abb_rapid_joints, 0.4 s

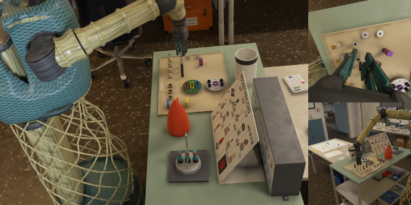R joints 102 -14 49 78 -64 -52 24, 673 298 106, 0 -1 -100, 81 -59 0, 24. Torso joints 796. Base. Camera 419 -1479 1349, 2 74 -67, 98 -14 -13
MoveAbsJ [102.0,-13.8,49.0,78.0,-64.3,-52.1,24.4], vmax, fine, tool0;
g_MoveTo 23.8;
Set_torso [796.4];
Set_base [0.0,0.0,0.0];

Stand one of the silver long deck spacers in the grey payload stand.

MoveAbsJ [100.3,-13.9,47.1,78.5,-65.9,-49.8,25.6], vmax, fine, tool0;
